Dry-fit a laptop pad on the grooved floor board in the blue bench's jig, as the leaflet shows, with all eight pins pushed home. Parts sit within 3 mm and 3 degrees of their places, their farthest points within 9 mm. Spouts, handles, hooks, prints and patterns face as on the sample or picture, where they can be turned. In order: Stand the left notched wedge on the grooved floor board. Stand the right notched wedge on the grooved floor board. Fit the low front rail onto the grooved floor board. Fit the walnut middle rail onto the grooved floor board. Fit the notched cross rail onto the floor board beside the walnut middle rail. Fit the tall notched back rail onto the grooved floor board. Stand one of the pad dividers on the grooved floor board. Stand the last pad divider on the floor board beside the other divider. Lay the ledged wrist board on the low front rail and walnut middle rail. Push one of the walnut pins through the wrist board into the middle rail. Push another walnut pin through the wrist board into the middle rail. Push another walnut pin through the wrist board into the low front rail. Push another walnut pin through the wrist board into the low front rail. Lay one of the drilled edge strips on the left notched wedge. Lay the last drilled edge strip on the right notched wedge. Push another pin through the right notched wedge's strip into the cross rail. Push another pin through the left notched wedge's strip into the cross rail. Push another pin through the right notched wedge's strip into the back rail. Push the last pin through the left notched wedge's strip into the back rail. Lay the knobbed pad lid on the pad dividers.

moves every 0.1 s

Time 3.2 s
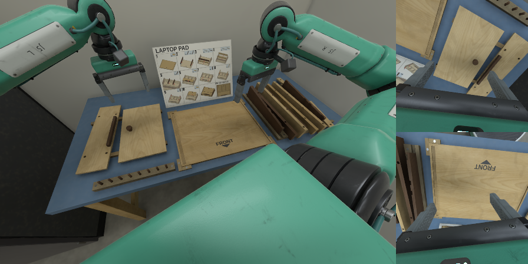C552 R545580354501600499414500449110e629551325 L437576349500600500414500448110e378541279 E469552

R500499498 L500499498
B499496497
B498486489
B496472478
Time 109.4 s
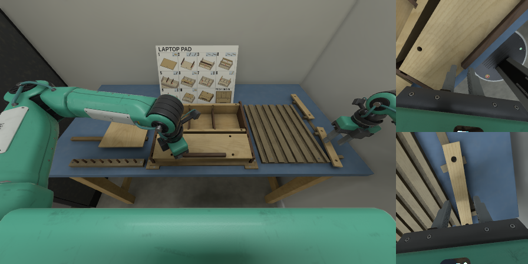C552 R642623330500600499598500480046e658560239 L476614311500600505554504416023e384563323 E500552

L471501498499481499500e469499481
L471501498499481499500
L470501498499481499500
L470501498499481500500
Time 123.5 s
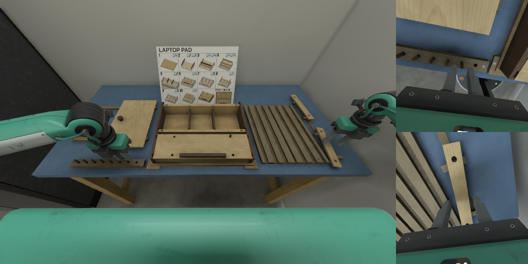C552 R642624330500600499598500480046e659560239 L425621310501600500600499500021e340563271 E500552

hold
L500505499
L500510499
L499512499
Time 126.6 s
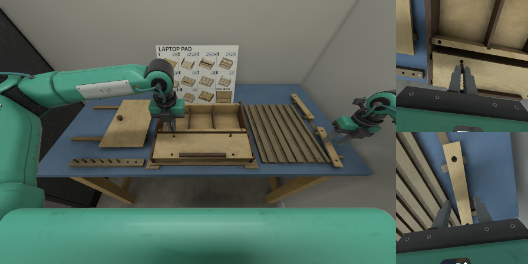C552 R642623330500600499598500480046e659560239 L471605334500600499600500500007e380556320 E500552

hold
hold
hold
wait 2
L498499499
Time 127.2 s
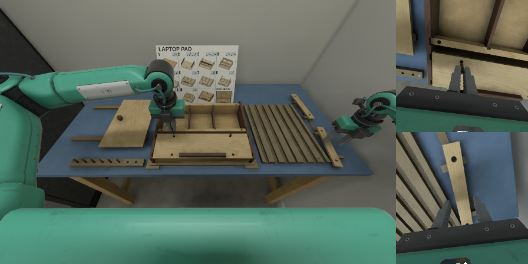C552 R642623330500600499598500480046e659560239 L471606334500600499600500500007e379556320 E500552

hold
hold
hold
L499505498
L499510498500500499500
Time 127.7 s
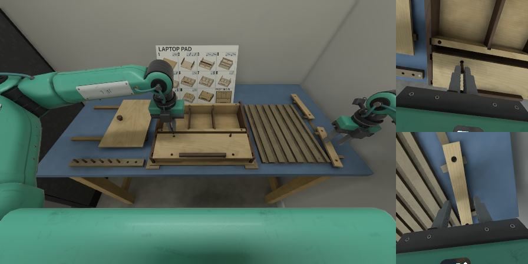C552 R642623330500600499598500480046e659560239 L471606334500600499600500500007e379556320 E500552

L498510499
L498508499
L499507499
L500506499e501500501
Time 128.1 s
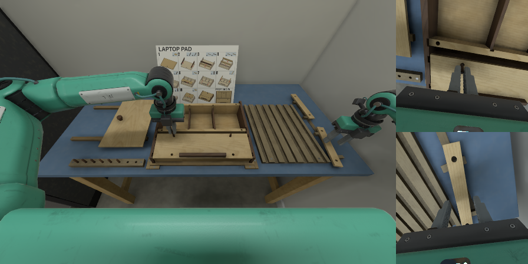C552 R642623330500600499598500480046e659560239 L471610334501600499600499500007e379559319 E500552

L499506499
L499507499
L499508499
L499508499
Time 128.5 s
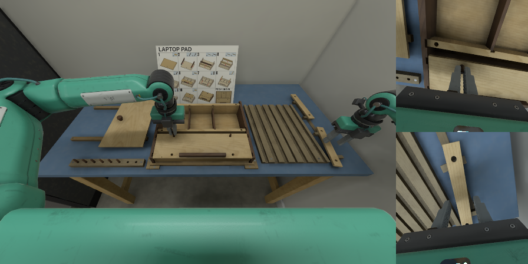C552 R642623330500600499598500480046e659560239 L471612334501600500600499500007e379559319 E500552

hold
hold
L499503498
hold
hold
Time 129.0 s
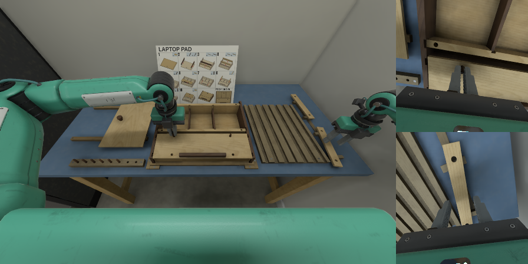C552 R642623330500600499598500480046e659560239 L471613334501600500600499500007e378560319 E500552

L499506499
L499509499
L499511499
L499510499
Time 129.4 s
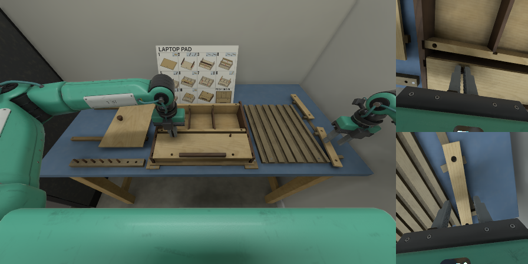C552 R642623330500600499598500480046e659560239 L471616334501600500600499500007e378561319 E500552

L499507499
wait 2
L499502499
L499501499500500500510
L499500498
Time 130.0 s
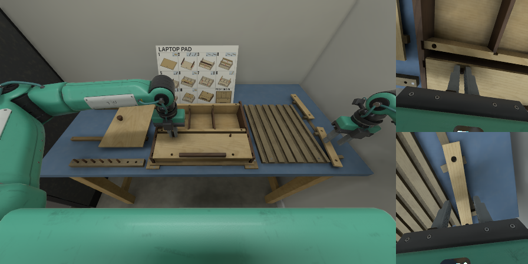C552 R642623330500600499598500480046e659560239 L471616334501600500600499500010e378561319 E500552

L499499498
hold
L499497499
L497490498
